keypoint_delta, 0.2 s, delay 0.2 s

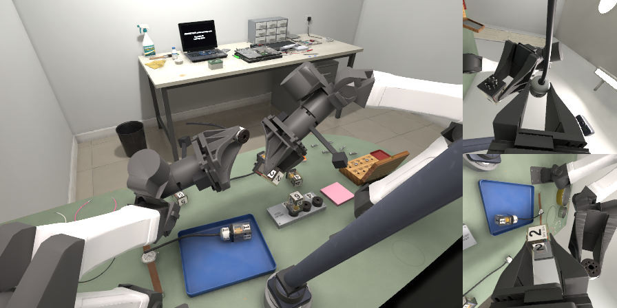R 81 368 432, -73 63 -27, -50 -76 -41, 34. L 5 293 469, 92 -29 27, -27 -96 -11, 31. Camera 611, -1 59 81, 100 2 0

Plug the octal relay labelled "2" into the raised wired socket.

R542468487472456461499462472 L532499506498500502489478517
